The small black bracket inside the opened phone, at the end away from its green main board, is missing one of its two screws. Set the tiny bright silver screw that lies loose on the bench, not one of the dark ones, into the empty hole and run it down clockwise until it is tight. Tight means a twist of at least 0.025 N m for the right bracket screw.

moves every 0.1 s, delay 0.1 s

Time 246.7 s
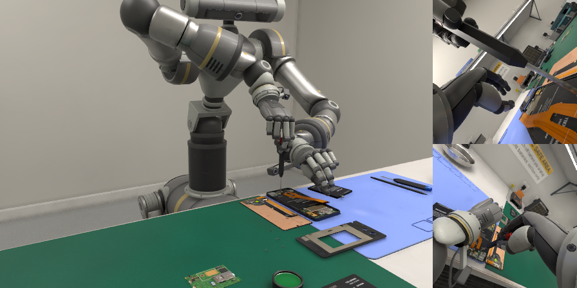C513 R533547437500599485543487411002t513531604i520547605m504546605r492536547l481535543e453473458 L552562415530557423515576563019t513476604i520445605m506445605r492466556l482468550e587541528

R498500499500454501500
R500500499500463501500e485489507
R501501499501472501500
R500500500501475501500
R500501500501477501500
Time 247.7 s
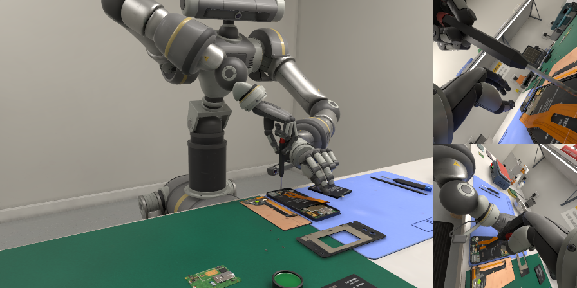C513 R533547436509599491598490485002t513531604i520547605m504546605r492536547l481535543e442466462 L552562415530557423515576563019t513476604i520445605m506445605r492466556l482468550e587541528

R501499501500489500500
R499500500500489500500
R499500499500489500500
R500500499500486501500
R500501499500476501500e505522495
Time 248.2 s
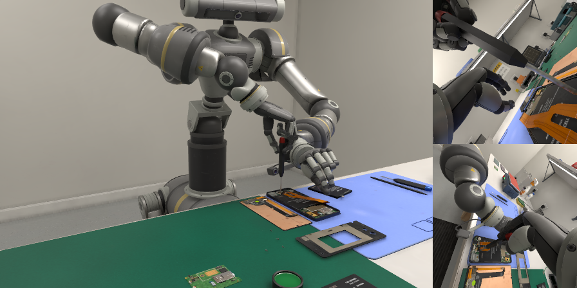C513 R533547436510599493599490508002t513531604i520547605m504546605r492536547l481535543e437478460 L552562415530557423515576563019t513476604i520445605m506445605r492466556l482468550e587541528

R500501499500465501500
R501500499500458501500
R501500499500454502500e538515492
R501500499500453502500
R502500499500452502500e553506495
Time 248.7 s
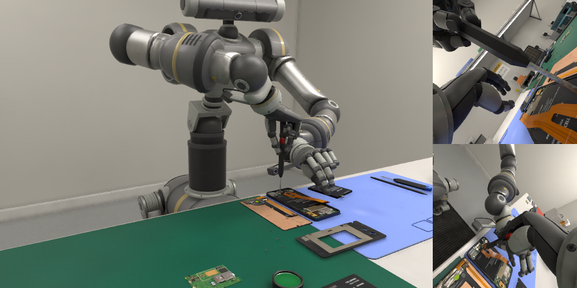C513 R533547436510600501571493570002t513531604i520547605m504546605r492536547l481535543e447490457 L552562415530557423515577563019t513476604i520445605m506445605r492466556l482468550e587541528

R501503499500452502500t500511496
R501502499500452502500
R500500500500466502500e541501504
R500499500499485501500
R499500499499497501500
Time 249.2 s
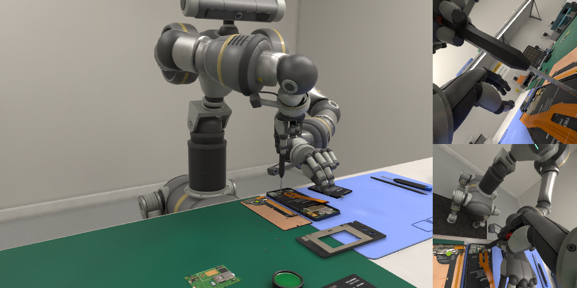C513 R533548436504600507505493600002t513532604i520547605m504546605r492536547l481535543e473493456 L553562415530557423515577563019t513476604i520445605m506445605r492466556l482468550e587541528

R499501499 L499501500
hold
hold
hold
R500500500 L500500500
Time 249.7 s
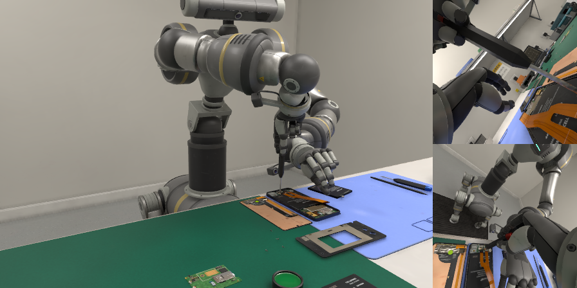C513 R533548436504600507504493600002t513532604i520547605m504546605r492536547l481535543e474492456 L552562415530557423515576563019t513476604i520445605m506445605r492466556l482468550e587541528

hold
R499500498502500499500
R499500497503500499500
R500501498
R500501499
hold
